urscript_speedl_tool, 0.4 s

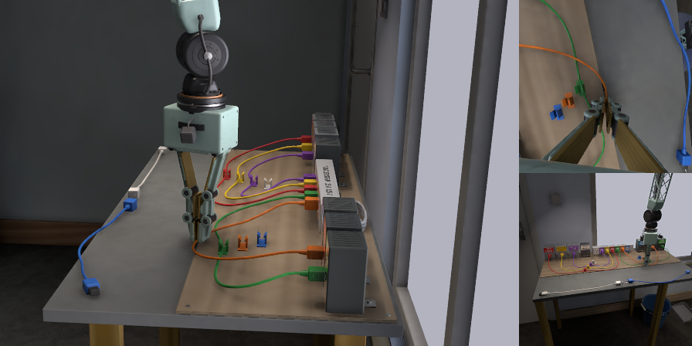R -101 500 1382, 0 100 0, -93 0 38, 3. Base. Camera 1330, 1 27 96, 100 -3 0

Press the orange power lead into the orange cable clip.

speedl(in_tool([0.000, 0.000, -0.055, 0.00, 0.00, 0.00]), a=5)
rq_move(254)
set_base([0.000, 0.000, 0.000])
